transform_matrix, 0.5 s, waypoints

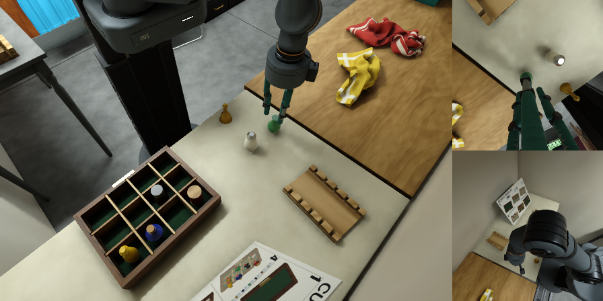R 454 195 87, -1 -1 -100, 14 -99 1, 42. Base. Camera 780 -206 672, -45 30 -84, 59 80 -3
matrix: 0.990 0.141 -0.007 0.454 0.141 -0.990 -0.008 0.195 -0.008 0.007 -1.000 0.087; gripper: 0.042
base: 0.000 0.000 0.000

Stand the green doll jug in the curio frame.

matrix: 0.990 0.142 0.001 0.454 0.142 -0.990 0.002 0.196 0.001 -0.002 -1.000 0.058
